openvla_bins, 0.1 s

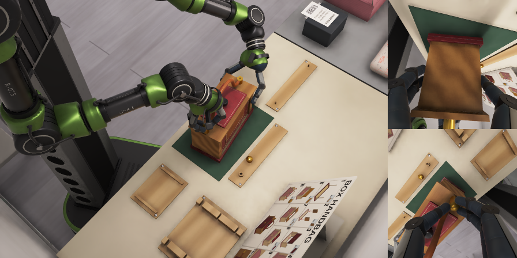R 38 -13 1250, 4 50 86, -98 17 -5, 9, tips 0 -12 145, 12 13 146, -12 15 146. L 146 -120 1415, -41 89 18, 84 45 -30, 95, tips 0 57 146, 12 -55 147, -12 -55 147. Base. Camera 2039, -4 -50 -86

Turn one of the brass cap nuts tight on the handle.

128 128 128 129 139 149 0 128 129 128 128 127 128 128 127 128 128 128 128 128 128 128 161 128 128 128 128 128 128 128 128 128 128 128 128
